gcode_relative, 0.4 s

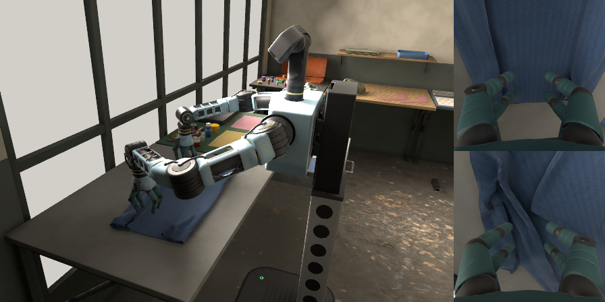R 558 -144 807, 3 -2 -100, -88 47 -4, 51, tips 19 -34 131, 19 33 131, -19 33 131, -19 -33 131. L 504 262 800, -12 0 -99, -99 -5 12, 45, tips 19 31 131, 19 -31 131, -19 -31 131, -19 31 131. Base. Camera -128 1188 1512, 31 -86 -40, -94 -35 3

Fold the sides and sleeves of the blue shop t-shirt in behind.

T1 G91 G1 X-0.9 Y-1.2 Z0.4 A0.1 B-0.1 C0.0 S50.8
T2 G91 G1 X-1.7 Y-1.3 Z1.4 A0.1 B-0.1 C0.0 S45.8
M100 (base) 13.7 7.4 0.0
